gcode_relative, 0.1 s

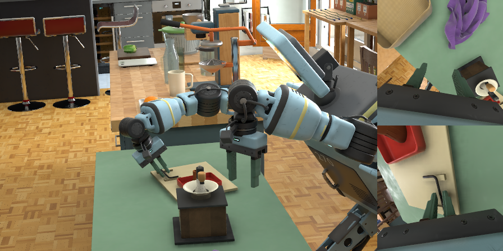R 579 -360 815, -51 1 -86, 86 -2 -51, 13. L 612 330 1042, 1 0 -100, 40 -92 0, 60. Base. Camera 1257 1610 1626, -35 -89 -30, -92 38 -4

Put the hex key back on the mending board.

T1 G91 G1 X0.6 Y-0.6 Z0.8 A0.0 B0.0 C0.0 S19.4
